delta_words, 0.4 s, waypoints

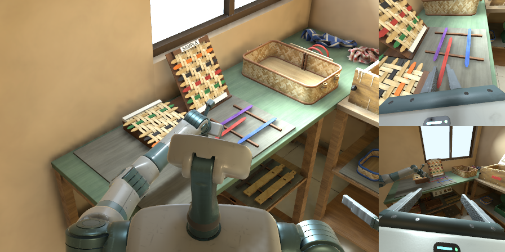R 480 922 905, -35 25 90, 93 20 31, 128. L 96 1126 1474, 31 67 67, 91 0 -42, 28. Base. Camera 2030, 0 60 80, 100 1 0

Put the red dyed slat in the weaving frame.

R right 0 tipaway 0 L right 8 down 35 away 19 tipnear 1 B500500500
